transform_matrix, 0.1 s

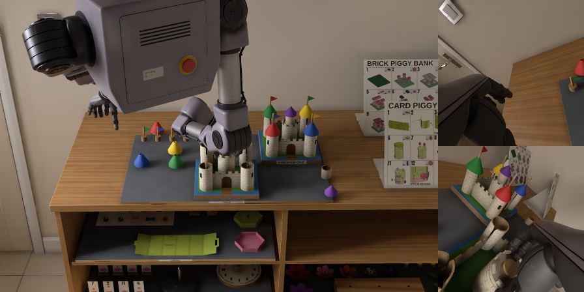R 285 -383 125, 2 -2 -100, -28 -96 2, 53, tips 15 12 124, 23 79 125, 5 79 125, -12 42 56, -28 40 51. L 615 -95 184, 0 0 -100, -100 0 0, 96, tips 15 12 123, 26 -105 124, 5 -106 125, -16 -106 122, -40 -102 103. Base. Camera -1261 559 1251, 74 -43 -52, -51 -86 -1
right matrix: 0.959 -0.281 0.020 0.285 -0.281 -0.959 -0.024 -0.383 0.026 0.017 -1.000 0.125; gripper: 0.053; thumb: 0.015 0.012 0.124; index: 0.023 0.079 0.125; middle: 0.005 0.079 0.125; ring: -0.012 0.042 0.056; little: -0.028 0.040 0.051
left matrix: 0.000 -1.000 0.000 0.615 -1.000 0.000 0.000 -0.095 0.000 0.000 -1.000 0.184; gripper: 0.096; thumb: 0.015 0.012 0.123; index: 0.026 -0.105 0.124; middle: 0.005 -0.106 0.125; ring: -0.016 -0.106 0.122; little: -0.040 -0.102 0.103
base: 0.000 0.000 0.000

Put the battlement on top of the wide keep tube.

right gripper: 0.054; thumb: 0.014 0.011 0.124; index: 0.023 0.080 0.126; middle: 0.005 0.081 0.125; ring: -0.012 0.043 0.056; little: -0.027 0.040 0.051
left matrix: 0.000 -1.000 -0.001 0.615 -1.000 0.000 -0.001 -0.095 0.001 0.001 -1.000 0.184
